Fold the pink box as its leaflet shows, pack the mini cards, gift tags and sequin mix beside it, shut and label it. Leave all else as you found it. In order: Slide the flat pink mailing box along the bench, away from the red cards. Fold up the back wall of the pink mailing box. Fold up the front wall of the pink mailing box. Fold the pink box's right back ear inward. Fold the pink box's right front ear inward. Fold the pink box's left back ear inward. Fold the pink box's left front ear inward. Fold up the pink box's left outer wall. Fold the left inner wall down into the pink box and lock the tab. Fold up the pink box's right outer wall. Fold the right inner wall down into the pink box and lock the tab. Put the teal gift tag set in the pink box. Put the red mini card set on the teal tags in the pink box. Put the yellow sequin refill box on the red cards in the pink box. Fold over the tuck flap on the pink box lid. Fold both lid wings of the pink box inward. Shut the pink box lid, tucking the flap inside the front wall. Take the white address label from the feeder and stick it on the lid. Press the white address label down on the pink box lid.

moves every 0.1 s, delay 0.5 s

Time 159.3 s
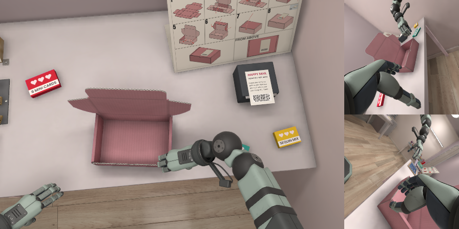C575 R505719272484599498402484487036t513515604i517564606m503564605r490564602e556643220 L420712247513598513429518432081t512511603i518411604m503410606r489410602e354640181

B514505483
hold
hold
hold
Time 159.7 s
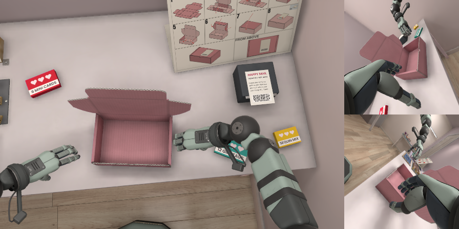C575 R517720287484599500401484502036t513515604i517564606m503564605r490564602e559643226 L428713275514599509420517443081t512511603i518411604m503410606r489410602e353640216

hold
hold
hold
hold
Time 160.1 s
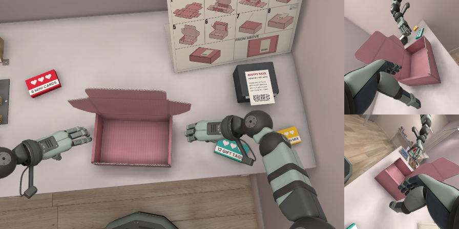C575 R521720288484599501402484506036t513515604i517564606m503564605r490564602e561642226 L433712281515598509417517447081t512511603i518411604m503410606r489410602e354640222

hold
hold
R501500499500501500500
R504501499500508499500t500497500i500503499m500503500r500504500
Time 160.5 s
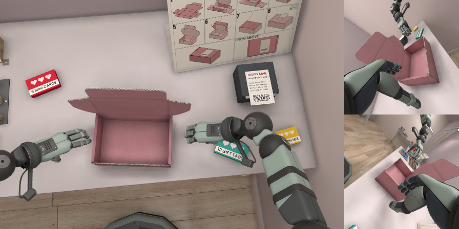C575 R521720289484599501401484506036t513515604i517564606m503564605r490564602e561643227 L432713281515598509417517447081t512511603i518411604m503410606r489410602e355640223

R507501498500515499500t500493500i500507499m500507500r500507500
R508500497500519499500t500490500i500510500m500510500r500510500
R509501497500519499500t500489500i500511500m500511500r500511500
R509501498500519498500t500488500i500511500m500511500r500511500
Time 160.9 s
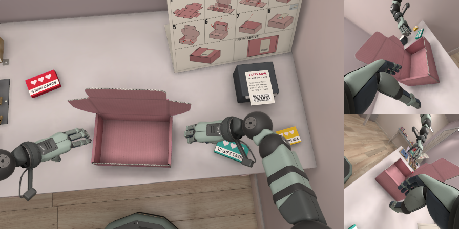C575 R521720288484599501401484506036t513515604i517564606m503564605r490564602e561643226 L432712280515598509417517447081t512511603i518411604m503410606r489410602e354640223

R509502499499519498500t500488500i500510500m500511500r500511500
R508502499499519499500t500490500i500509500m500509500r500508500
R508502498499519499500r500506500
R509501498499520498500
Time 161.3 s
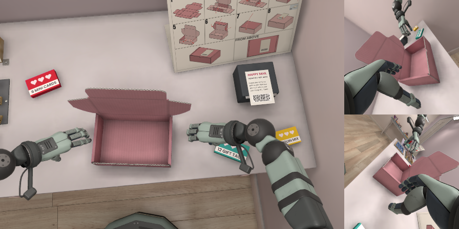C575 R524720288486599504405486528051t513508604i517572605m503572605r490572602e564638221 L433712281515598509417517447081t512511603i518411604m503410606r489410602e354640223

R509501498499519498500r500501500
R508501498499519499500
R508501499499519499500
R509502499499519499500
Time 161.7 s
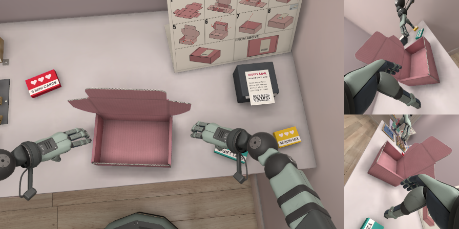C575 R528721288490599506416488553078t512494604i518585605m503584606r490584602e567635217 L432712281515598509417517447081t512511603i518411604m503410606r489410602e354640223

R509501499499519499500
R508502498499519499500e500498498
R508502498499519499500
R509501498499519499500
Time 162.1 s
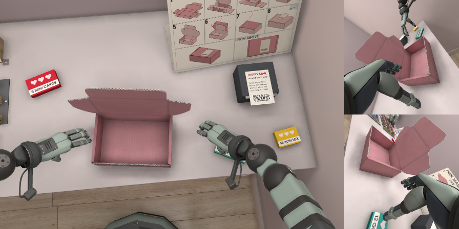C575 R531722288493600507435491575081t512492604i518586605m503586605r490586602e567632213 L433712281515598509417517447081t512511603i518411604m503410606r489410602e354640223

R508501499499519499500
R508502499498519500500
R509501499498519500500
R509501498498519500500
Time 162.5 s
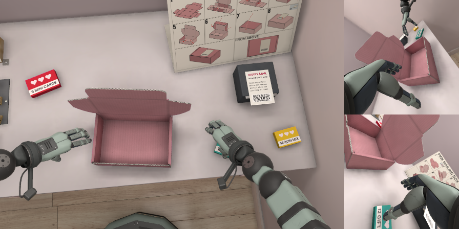C575 R535723287497600506458493591081t512492604i518586605m503586605r490586602e567630212 L432712281515598509417517447081t512511603i518411604m503410606r489410602e355640223

R508502498498519500500
R508502499499519500500
R509502499499519500500
R509502499498519500500
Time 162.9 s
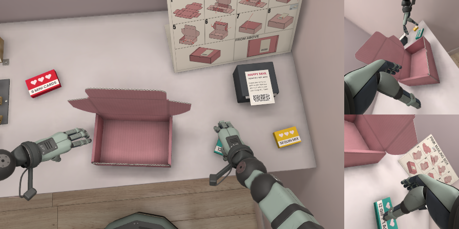C575 R539724287499600505486495599081t512492604i518586605m503586605r490586602e564628213 L432712281515598509417517447081t512511603i518411604m503410606r489410602e355640223

R509501499498518500500
R509501498499514500500
R508501498499509500500
R506501498
